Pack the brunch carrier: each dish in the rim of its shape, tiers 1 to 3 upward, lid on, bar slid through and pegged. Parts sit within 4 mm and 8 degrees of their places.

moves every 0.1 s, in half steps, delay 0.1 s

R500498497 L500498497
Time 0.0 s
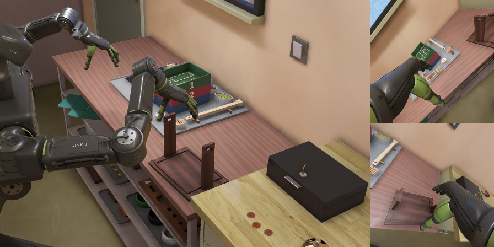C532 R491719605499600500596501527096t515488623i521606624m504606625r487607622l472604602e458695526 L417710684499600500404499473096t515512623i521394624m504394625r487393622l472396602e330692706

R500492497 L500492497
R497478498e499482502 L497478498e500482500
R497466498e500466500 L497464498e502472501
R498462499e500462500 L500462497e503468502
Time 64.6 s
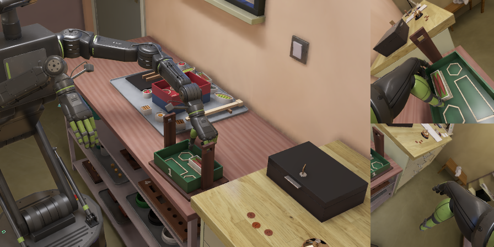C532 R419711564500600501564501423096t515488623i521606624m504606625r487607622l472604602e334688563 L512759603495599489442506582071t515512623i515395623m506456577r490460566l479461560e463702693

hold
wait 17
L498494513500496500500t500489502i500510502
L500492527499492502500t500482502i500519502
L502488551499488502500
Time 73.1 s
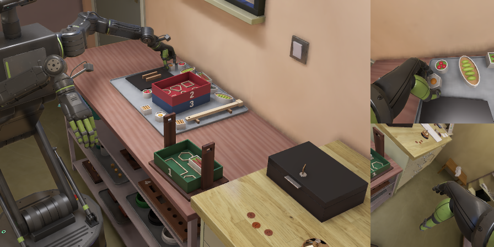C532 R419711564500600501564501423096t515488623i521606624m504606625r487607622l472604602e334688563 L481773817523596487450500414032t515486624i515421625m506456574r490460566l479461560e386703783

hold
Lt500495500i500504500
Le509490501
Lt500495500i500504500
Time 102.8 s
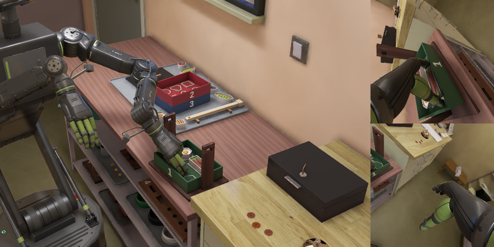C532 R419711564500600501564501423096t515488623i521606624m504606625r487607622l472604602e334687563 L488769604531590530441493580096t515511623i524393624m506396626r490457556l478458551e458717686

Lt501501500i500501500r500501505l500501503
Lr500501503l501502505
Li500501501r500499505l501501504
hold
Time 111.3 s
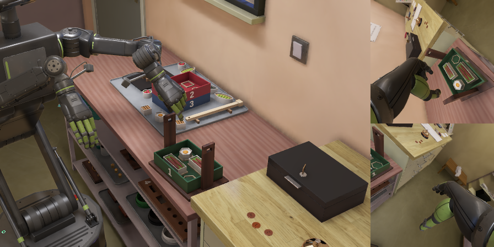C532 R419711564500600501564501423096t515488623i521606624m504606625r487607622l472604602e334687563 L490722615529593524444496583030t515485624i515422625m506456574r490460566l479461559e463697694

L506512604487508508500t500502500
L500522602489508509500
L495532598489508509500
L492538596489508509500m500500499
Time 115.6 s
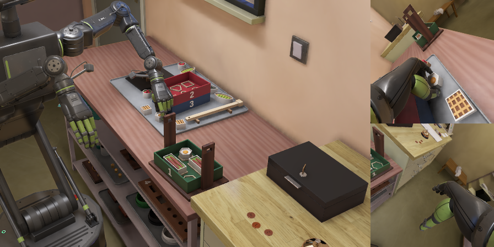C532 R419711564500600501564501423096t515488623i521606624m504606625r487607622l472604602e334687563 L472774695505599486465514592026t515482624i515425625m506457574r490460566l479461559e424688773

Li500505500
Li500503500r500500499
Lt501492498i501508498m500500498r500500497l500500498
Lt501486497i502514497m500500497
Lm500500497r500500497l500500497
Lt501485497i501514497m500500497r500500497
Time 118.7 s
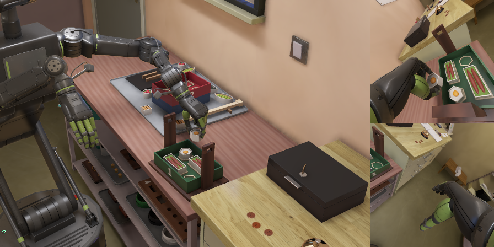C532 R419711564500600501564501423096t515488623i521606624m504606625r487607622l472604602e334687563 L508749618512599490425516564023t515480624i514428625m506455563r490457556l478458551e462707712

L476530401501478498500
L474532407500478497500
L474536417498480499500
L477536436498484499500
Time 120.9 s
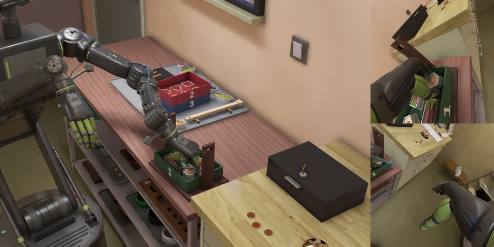C532 R419711564500600501564501423096t515488623i521606624m504606625r487607622l472604602e334687563 L502766585515599493411517543023t514480624i514428625m506455563r490457556l478458551e454717674

L497510500
L496508502
L497504500
hold
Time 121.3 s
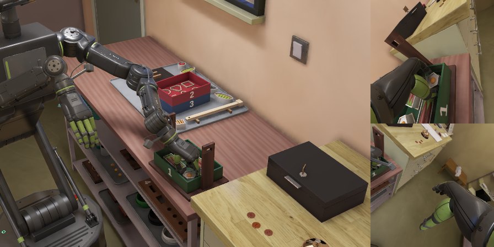C532 R419711564500600501564501423096t515488623i521606624m504606625r487607622l472604602e334687563 L502769585515599493411517543023t514480624i514428625m506455563r490457556l478458551e454717674

hold
hold
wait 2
L499500502
hold
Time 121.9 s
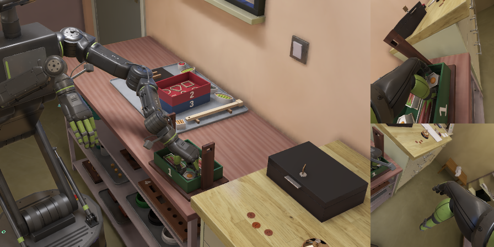C532 R419711564500600501564501423096t515488623i521606624m504606625r487607622l472604602e334687563 L502770585515599493411517543023t514480624i514427625m506455563r490457556l478458551e454718674

hold
Lt501490498i502511498
Lt500497500i500504500
Lt500501500i500499500
Lt500503500i500497500
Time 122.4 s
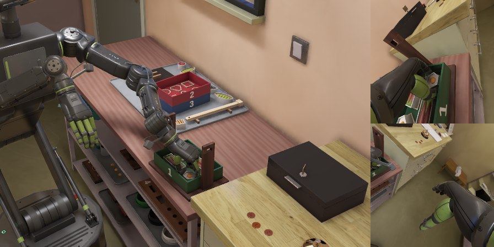C532 R419711564500600501564501423096t515488623i521606624m504606625r487607622l472604602e334687563 L502770585515599493411517543024t514480624i515427625m506455563r490457556l478458551e454718674

Lt500504500i500497500
Lt500503500
hold
Lt500502500
Lt500502500
L497490500t500502500
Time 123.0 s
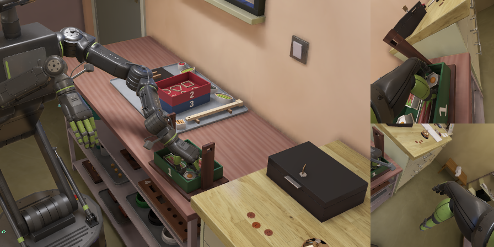C532 R419711564500600501564501423096t515488623i521606624m504606625r487607622l472604602e334687563 L502770585515599493411517543029t514483624i514424625m506455563r490457556l478458551e454718674

L497480500t500502500
L497462500t500500501i500499500m500501503r500501502l500501501
L497450500m500501507r500503504l501502505
L497452500t501499500m500502507r500501505l500502503
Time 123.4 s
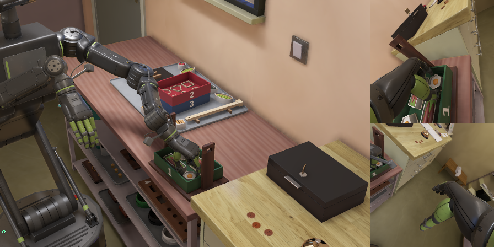C532 R419711564500600501564501423096t515488623i521606624m504606625r487607622l472604602e334687563 L502765585515599493411517542030t514485624i514423625m506456564r490457557l478458551e454716674

L499466502t501500500m500501507r500501503l501502505
L499482502m500500505r500501506l500500503
Lr500501505
L497496500l500500502
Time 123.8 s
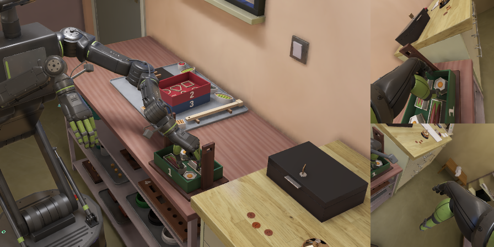C532 R419711564500600501564501423096t515488623i521606624m504606625r487607622l472604602e334687563 L502759585515599493411517542029t515484624i514423625m506457573r490460563l478460557e455714675

Lm500500501r500500502
hold
Ll501500501
L497492500
L497482500
L499464502l500501501
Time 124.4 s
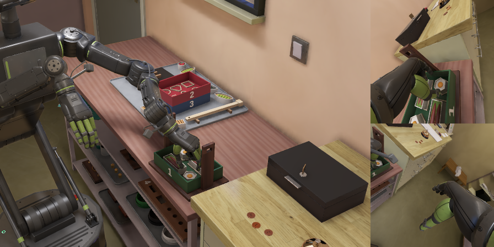C532 R419711564500600501564501423096t515488623i521606624m504606625r487607622l472604602e334687563 L502759585515599493411517542030t515485624i514423625m506457574r490460566l479460559e455713675

L498446503
L496430502e507466498
L497416500e506460492
L497416500e504462488
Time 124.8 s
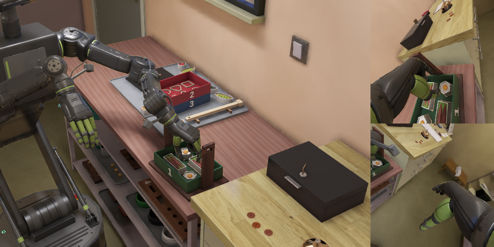C532 R419711564500600501564501423096t515488623i521606624m504606625r487607622l472604602e334687563 L502748585515599493411517542030t515485624i514423625m506457574r490460566l479461560e457709675

L496424499e501466488
L497440500e500472490
L497458500
L497478500
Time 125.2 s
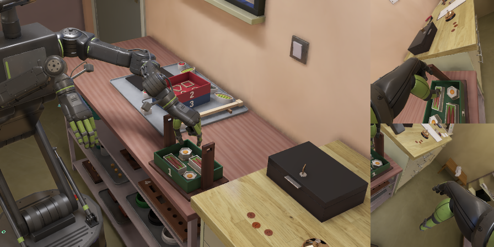C532 R419711564500600501564501423096t515488623i521606624m504606625r487607622l472604602e334687563 L502732585515599493411517542030t515485624i514423625m506457574r490460566l479461560e457701674

L497490500
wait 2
Lt500501500i501498500m500500501
Lt500506501i501491501m500500509
Lt500516501i504481501m499487534
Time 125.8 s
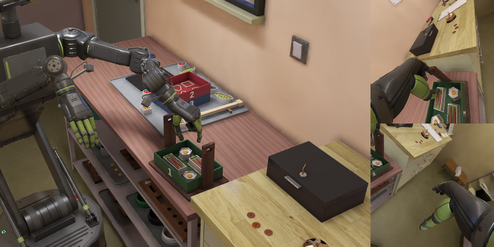C532 R419711564500600501564501423096t515488623i521606624m504606625r487607622l472604602e334687563 L502730585515599493411517542030t515485624i515422625m506457574r490460566l479461560e457700673

Lt500523499i505479500m499458548
Lt500521498i506482498m500445541
L497496500i506490497m501454518
Li504495498m501472502
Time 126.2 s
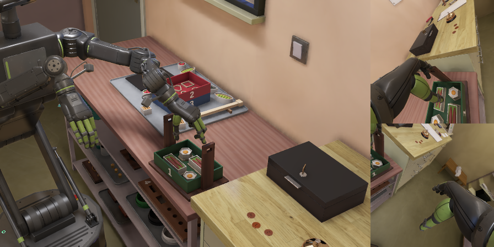C532 R419711564500600501564501423096t515488623i521606624m504606625r487607622l472604602e334687563 L502730585515599493411517542080t515506624i520399626m505423623r490460566l479461560e457700673

Lm501487499
hold
hold
Lm500499500
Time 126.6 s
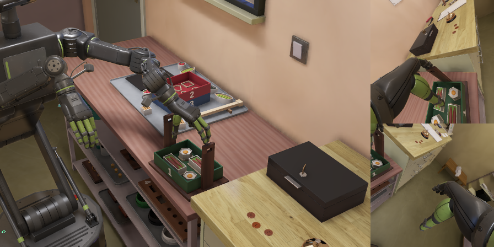C532 R419711564500600501564501423096t515488623i521606624m504606625r487607622l472604602e334687563 L502729585515599493411517542096t515512623i524395624m506394625r490460566l479461560e457700673

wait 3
L497494510t500489501i500517501m500512500
L498488523502502501500
L497484545502504504500t500486501i500515501m500512500
L499482566502506507500t500488500i500513500m500512500
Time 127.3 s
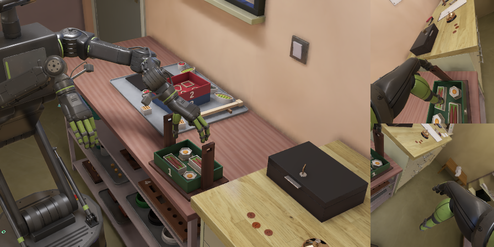C532 R419711564500600501564501423096t515488623i521606624m504606625r487607622l472604602e334687563 L502729587515599493411516543083t515503624i524408625m506403625r490460566l479461560e458700676

L501484587506508509500t500488500i500513500m500512500
L499484600506510509500t500488500i500512500m500512500
L498486605506512512500t500489500i500512500m500512500
L497490606506512512500t500490500i500511500m500512500e509490593
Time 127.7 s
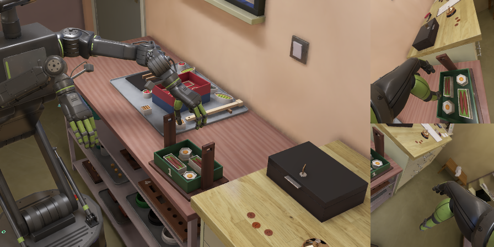C532 R419711564500600501564501423096t515488623i521606624m504606625r487607622l472604602e334687563 L502726605509600496413510548055t515490624i524423625m506417625r490460566l479461560e463700692

L497496606507512510500t500490500i500512500m500512500
L498502605507512510500t500490500i500505500m500512500
L498508605507510510500t500490500i500504500m500505500
L498512605507510510500t500496500m500506500
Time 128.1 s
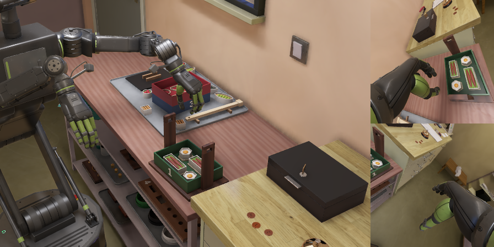C532 R419711564500600501564501423096t515488623i521606624m504606625r487607622l472604602e334687563 L502725629500600500417500556029t515477625i524436625m506431626r490460566l479461560e463699714

L499512603509512511500t500496500
L499512603509512511500t500497499i500501500m500503499
L498514605509510509500t501492498i499504499m500504498r500500498l500499498
L498514605509510509500t500498500i500501500m500501500r500500499l501500500
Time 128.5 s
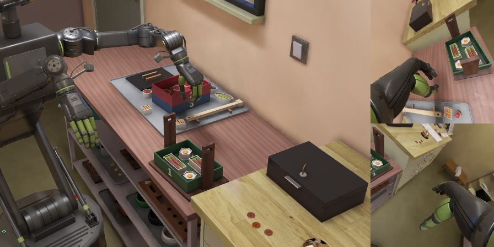C532 R419711564500600501564501423096t515488623i521606624m504606625r487607622l472604602e334687563 L502729652492599506422490562019t515471625i524437625m506437625r490460566l479461560e459697733

L498514605509510509500t501495499i500502500m500503500r500500499l500500499
L498514605509510509500t501492498i500504499m500504499r500500497l501500497
L497514602509512509500t500502500i500498500m500499500r500500501l500500501
L497514602509512509500t499504501
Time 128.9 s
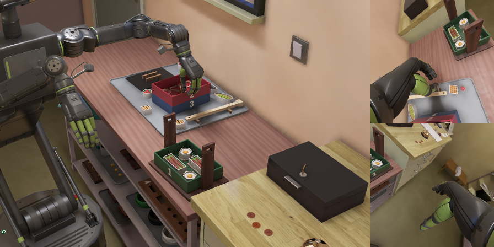C532 R419711564500600501564501423096t515488623i521606624m504606625r487607622l472604602e334687563 L501732676486598513428481567010t516465623i524440625m506440625r490460564l479461558e450693749

L498514605509510509500m500496501r500500502l500500502
L498514605510510510500r500500501l500500501
L498514605511510508500
L497512602510510507500
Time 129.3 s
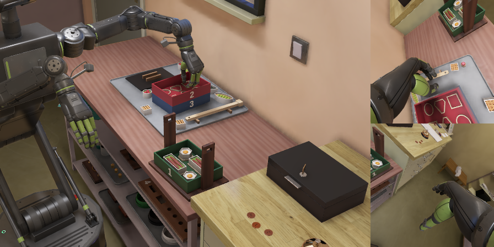C532 R419711564500600501564501423096t515488623i521606624m504606625r487607622l472604602e334687563 L501736700481596521436471571016t515469624i524437625m506437625r490460566l479461559e441688760

L497512592508510506500e476496522
L498510578508510506500e481498516
L497506555e487496511
L497504535504504501500
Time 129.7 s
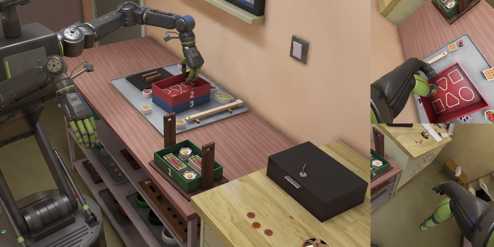C532 R419711564500600501564501423096t515488623i521606624m504606625r487607622l472604602e334687563 L501739721478593528443464574017t515469624i524437625m506437625r490460566l479461560e436686765

L497498515
L498498503502500501500
hold
hold
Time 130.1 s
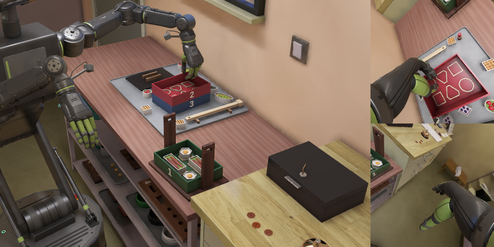C532 R419711564500600501564501423096t515488623i521606624m504606625r487607622l472604602e334687563 L500740725478592531445462574017t515469624i524437625m506437625r490460566l479461560e434685766

L497496500 B501500500
B509499501
B521497502
B530495503
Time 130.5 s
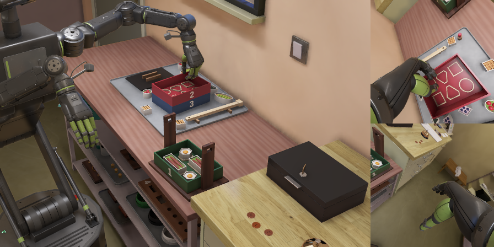C532 R420711564500600500564500423096t515488623i521606624m504606625r487607622l472604602e334687561 L501739725477593530444462574017t515469624i524437625m506437625r490460566l479461560e435685765

B531495503
B522497501
hold
hold
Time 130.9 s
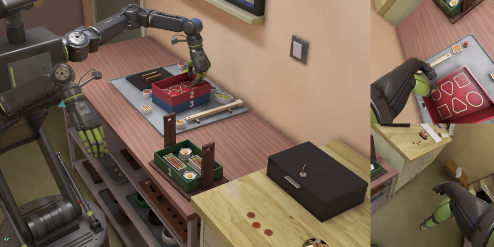C532 R428712551499600501564502423096t515488623i521606624m504606625r487607622l472604602e341687551 L508740713477592531444461573017t515469624i524437625m506437625r490460566l479461560e441685755

hold
hold
hold
hold
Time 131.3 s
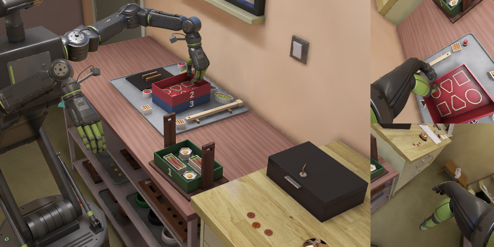C532 R426710555500600500564500423096t515488623i521606624m504606625r487607622l472604602e341687551 L506739717477593530444462574017t515469624i524437625m506437625r490460566l479461560e440685756

hold
hold
hold
hold
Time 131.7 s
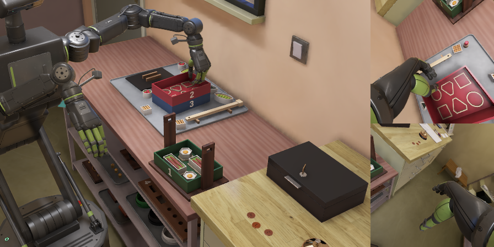C532 R427712553500600501564501423096t515488623i521606624m504606625r487607622l472604602e341687551 L507740715477592531444462573017t515469624i524437625m506437625r490460566l479461560e441685755

hold
hold
R498500499
hold
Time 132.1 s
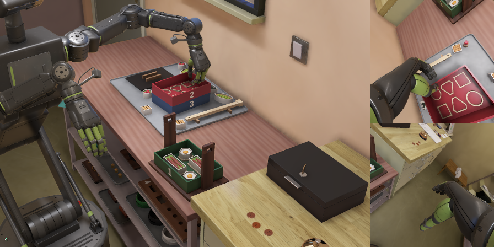C532 R427711553500600501564501423096t515488623i521606624m504606625r487607622l472604602e341687551 L507740715477592531444462573017t515469624i524437625m506437625r490460566l479461560e441685755

hold
L496504502
L494512505
L494524505
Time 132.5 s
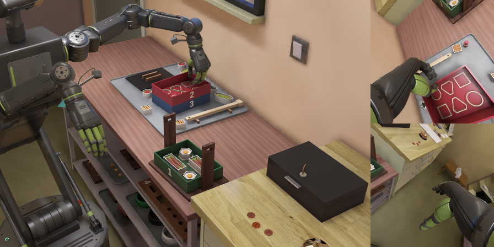C532 R427711553500600501564501423096t515488623i521606624m504606625r487607622l472604602e341687551 L507740715477592531444462573017t515469624i524437625m506437625r490460566l479461560e441685755

L495532504
L496534502
L497534500
L497536500
